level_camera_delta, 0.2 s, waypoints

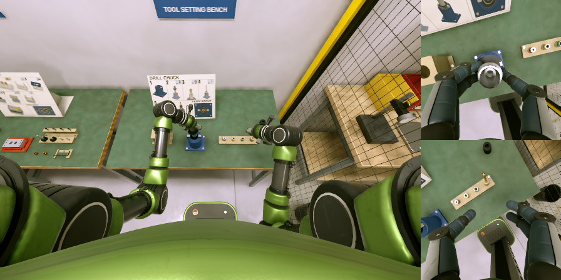R 235 684 357, 18 93 32, 88 -1 -47, 53, tips 0 -36 146, 12 35 147, -12 35 147. L -98 741 450, 10 94 32, 95 1 -31, 27, tips 0 22 144, 12 -22 146, -12 -23 146. Base. Head 0 63. Camera 1809, 0 90 45, 100 0 0

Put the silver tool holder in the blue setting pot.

R500500500500500500501t500500500i500501500m500501500 L500531500500518501486t500477490i500519493m500521492 B500500500
